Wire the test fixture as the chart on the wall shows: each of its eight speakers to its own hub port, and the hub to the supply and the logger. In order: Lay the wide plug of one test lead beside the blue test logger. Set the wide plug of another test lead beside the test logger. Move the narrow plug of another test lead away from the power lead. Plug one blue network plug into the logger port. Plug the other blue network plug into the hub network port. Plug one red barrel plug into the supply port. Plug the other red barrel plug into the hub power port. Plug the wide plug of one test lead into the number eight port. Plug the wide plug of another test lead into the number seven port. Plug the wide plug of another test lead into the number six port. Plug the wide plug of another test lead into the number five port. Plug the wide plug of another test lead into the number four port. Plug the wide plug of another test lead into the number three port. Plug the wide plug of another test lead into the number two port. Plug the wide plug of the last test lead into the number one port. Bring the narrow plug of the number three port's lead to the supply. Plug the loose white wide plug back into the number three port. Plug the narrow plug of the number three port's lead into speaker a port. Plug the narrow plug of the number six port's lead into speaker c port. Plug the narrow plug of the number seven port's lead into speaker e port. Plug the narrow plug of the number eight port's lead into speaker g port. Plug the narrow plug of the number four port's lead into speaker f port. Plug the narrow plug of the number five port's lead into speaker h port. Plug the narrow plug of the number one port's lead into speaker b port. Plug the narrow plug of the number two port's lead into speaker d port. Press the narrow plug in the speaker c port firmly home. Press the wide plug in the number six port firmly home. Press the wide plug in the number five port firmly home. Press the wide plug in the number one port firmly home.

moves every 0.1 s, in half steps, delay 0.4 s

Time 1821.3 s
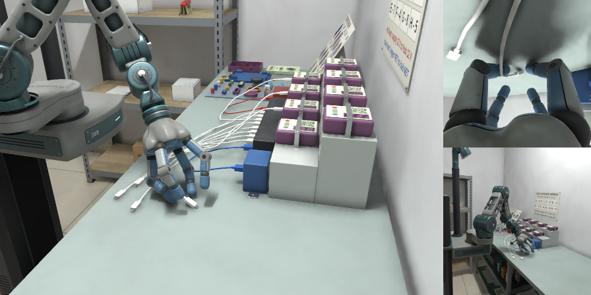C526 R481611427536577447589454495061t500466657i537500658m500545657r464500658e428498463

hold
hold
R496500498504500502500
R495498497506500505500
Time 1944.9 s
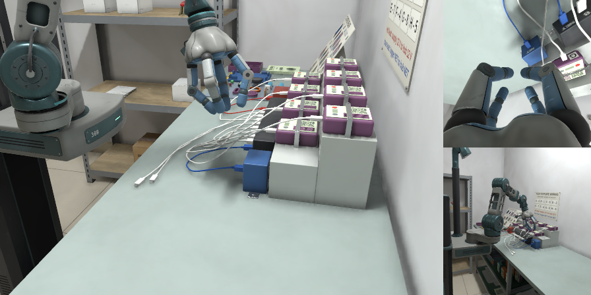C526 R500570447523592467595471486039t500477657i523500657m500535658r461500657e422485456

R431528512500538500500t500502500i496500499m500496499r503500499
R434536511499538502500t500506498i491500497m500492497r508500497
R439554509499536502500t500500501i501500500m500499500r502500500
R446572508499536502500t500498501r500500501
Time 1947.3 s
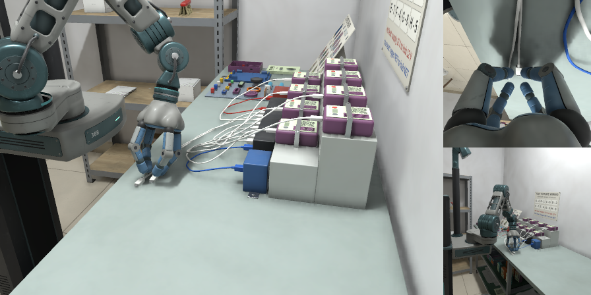C526 R460611453481590461558479422025t500478658i523500657m500522657r478500657e431496466

hold
Rt500506500i495500500m500495500r505500500
hold
Rt500506500i495500500m500495500r505500500
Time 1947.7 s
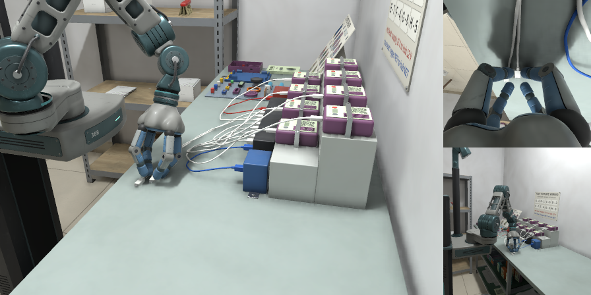C526 R460613453481590461558479422025t500478658i522500657m500522657r478500657e432497466

Rt500506500i495500500m500495500r505500500
Rt500506500i495500500m500495500r505500500
Rt500506500i494500500m500495500r505500500
Rt500500499i494500500m500495500r505500500
Ri499500499m500495500r505500500
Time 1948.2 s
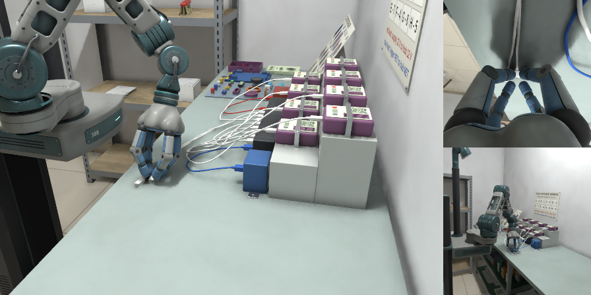C526 R460613453481590461558479422015t500484658i518500658m500518658r482500658e432497466

R500502500m500494500r506500500
Rt500503499i496500498m500497499r503500499
Rt500506498i491500497m500494496r506500496
Rt500509496i487500494m500489493r511500493
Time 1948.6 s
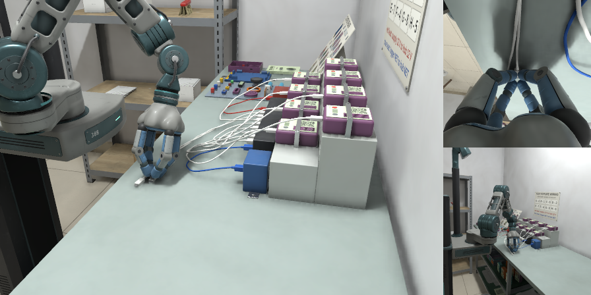C526 R460613453481590461558479422007t500487659i515500659m500512658r488500658e432497466

Rt500511494i484500492m500487492r513500492
hold
hold
R500498500
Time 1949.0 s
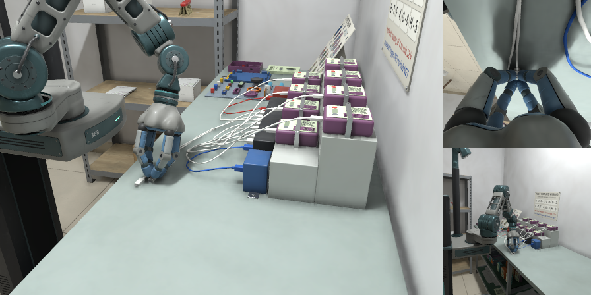C526 R460613453481590461558479422006t500486659i514500658m500510658r489500658e432497466

R500494500
R500484500
R500474500
R501462503500494500500
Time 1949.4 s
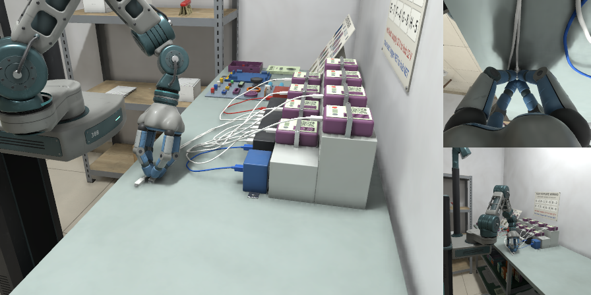C526 R460613453481590461558479422005t500486658i514500658m500510657r490500657e432497466

R504456509501488498500
R506454519500480496500
R508454524500474496500
R511456531503468495500
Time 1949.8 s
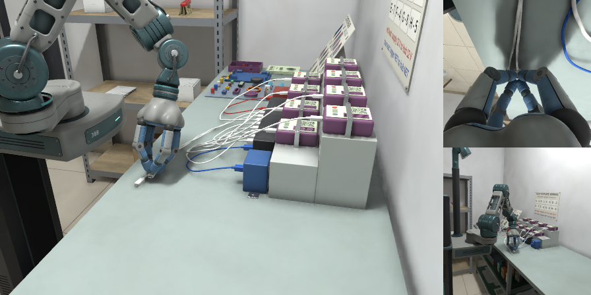C526 R460607453482590461560479423004t500486658i514500659m500510657r490500657e429494465

R512458533503466495500
R512460533504464493500
R512460533504464493500
R511460535503464495500
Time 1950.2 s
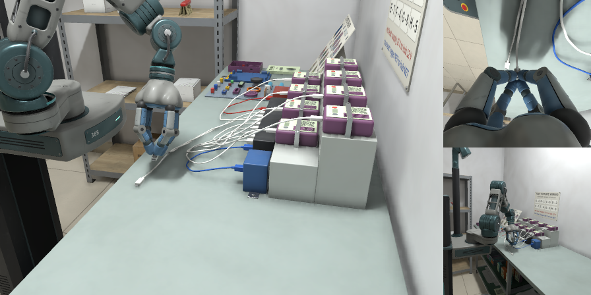C526 R462599458491591460570477432004t500486658i515500659m500510657r490500657e423490464

R512462538505464496500
R514466543504462497500e492488480
R514470548503462499500e505490482
R515474555504464502500e510494489
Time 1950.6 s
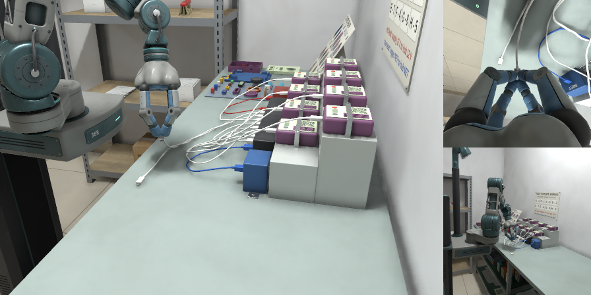C526 R465589466508592463586475455004t500487658i515500659m500510657r490500657e414485460

R513474558504464502500
R513474558504464502500
R516476557501464503500
R515476559501462503500
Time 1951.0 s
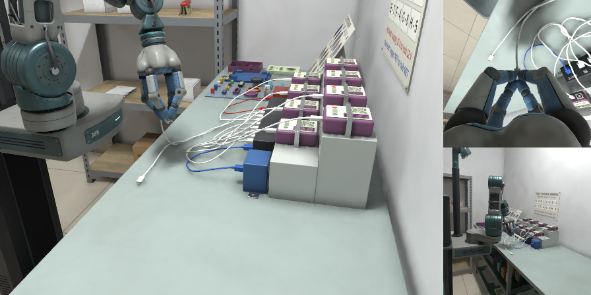C526 R469582476518593469595475480004t500487658i515500659m500510657r490500657e413483457

R513476558503462504500e518498500
R513474558504464502500
R515476559504464502500
R516480562501466503500
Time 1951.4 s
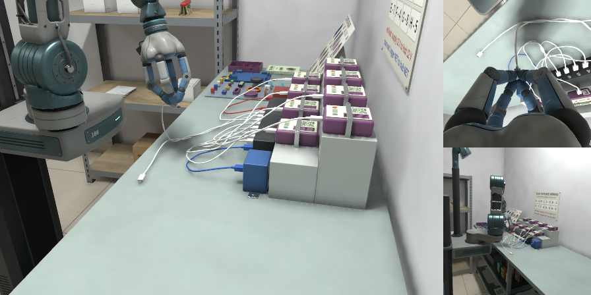C526 R471577487523594475597477503004t500487658i515500659m500510657r490500657e415483457

R517486567501470503500
R520494575501478503500
R519498582502484501500
R520502584502486501500
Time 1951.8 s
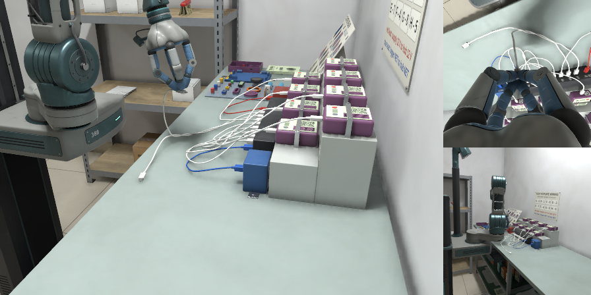C526 R474572500527595484593478529004t500487658i515500659m500510657r490500657e418483458

R522504585502486501500
R522504585502486501500
R522504585502486501500
R522504585502488501500
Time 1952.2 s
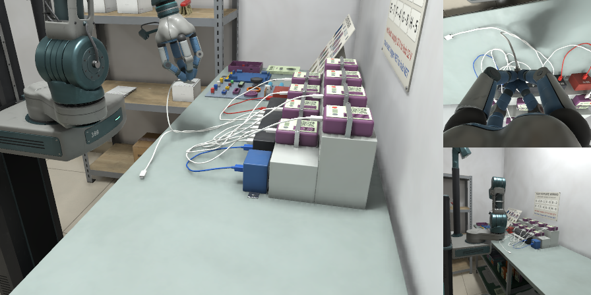C526 R479571519527596489587480544003t500487657i515500659m500509657r490500657e427484470

R522504585502488501500t500508496i485500492m500490494r510500494
R519504582502488501500i484500492m500489494r511500494
R518502574500488500500t500509496i483500491r512500493
R514502556501490498500t500508496i484500492m500490494r511500494
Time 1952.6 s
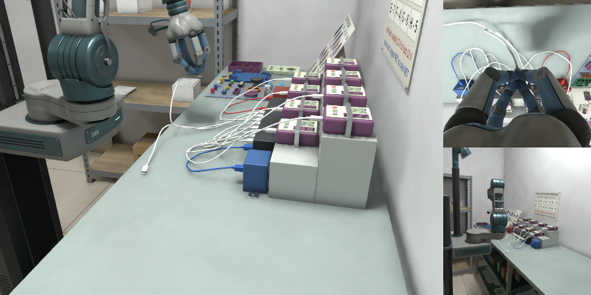C526 R484572537527596492583481552003t500487657i515500659m500509657r490500657e434486485

R509502536503494499500t500506497i488500494m500493496r507500496
R503500515t500505498i489500495m500495497r506500497
Rt500504498i490500495r505500497
Rr506500497
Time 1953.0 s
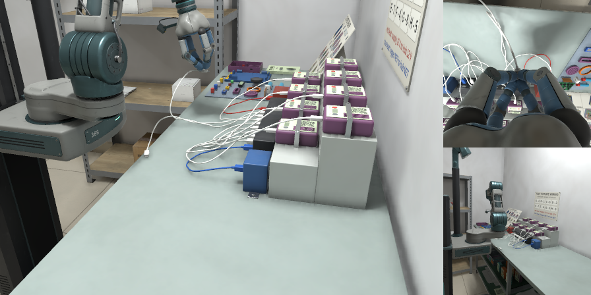C526 R487573553527596494579482559003t500488657i515500659m500510657r490500657e439489497

hold
hold
hold
hold
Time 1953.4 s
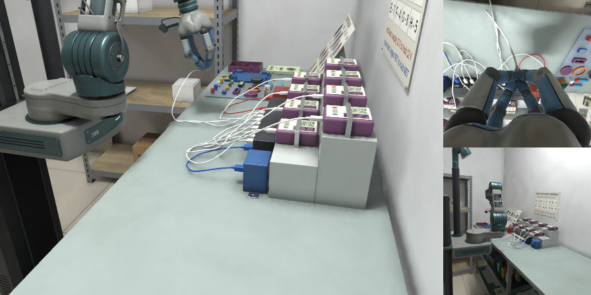C526 R488573555527596496578481559004t500487658i515500659m500510657r490500657e440489498

hold
hold
hold
hold
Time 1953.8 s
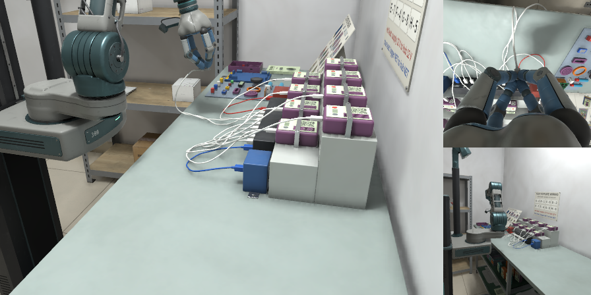C526 R488573555527596496578481559004t500487658i515500659m500510657r490500657e440489498

hold
hold
hold
hold
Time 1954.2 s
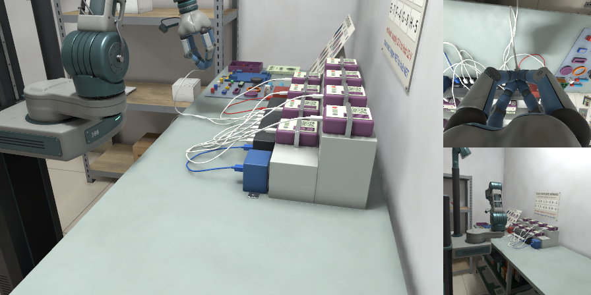C526 R488573555527596496578481559004t500487658i515500659m500510657r490500657e440489498

hold
hold
hold
hold
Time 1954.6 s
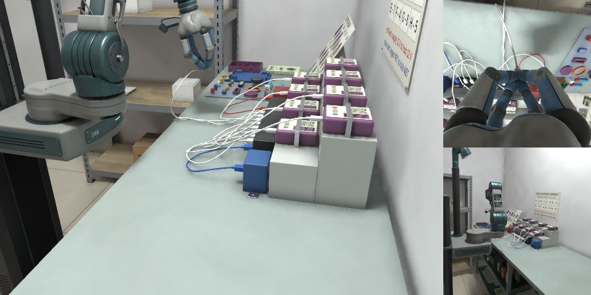C526 R488573555527596496578481559004t500487657i515500659m500510657r490500657e440489498

hold
hold
hold
hold
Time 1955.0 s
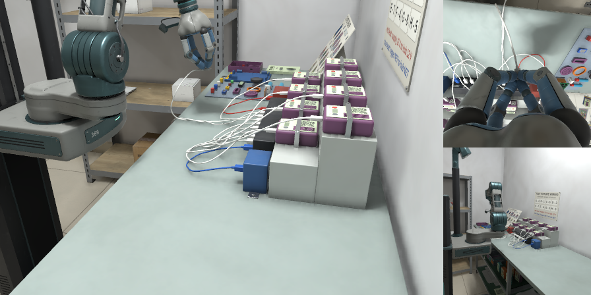C526 R488573555527596496578481559004t500487657i515500659m500510657r490500657e440489498

hold
hold
hold
hold
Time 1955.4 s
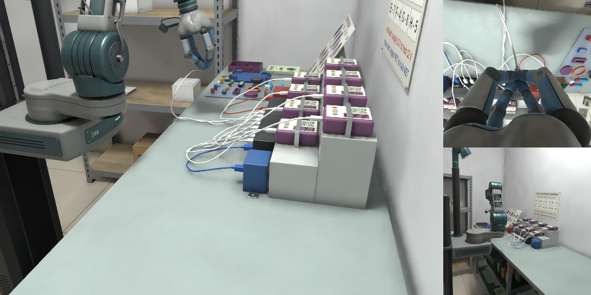C526 R488573555527596496578481559004t500487657i515500659m500510657r490500657e440489498

hold
hold
hold
hold
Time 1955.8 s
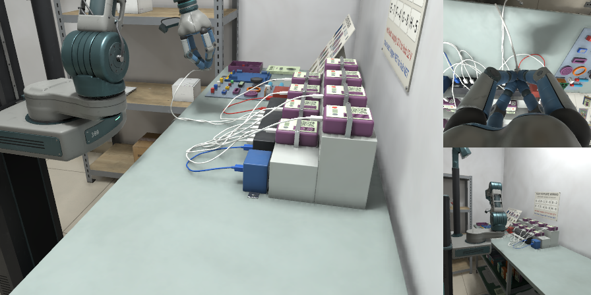C526 R488573555527596496578481559004t500487657i514500659m500510657r490500657e440489498

hold
hold
hold
hold
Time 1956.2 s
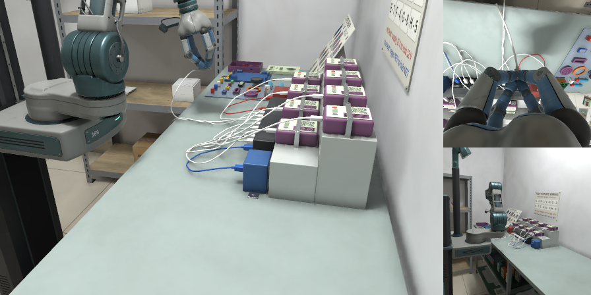C526 R488573555527596496578481559004t500487657i514500659m500510657r490500657e440489498

hold
hold
hold
hold
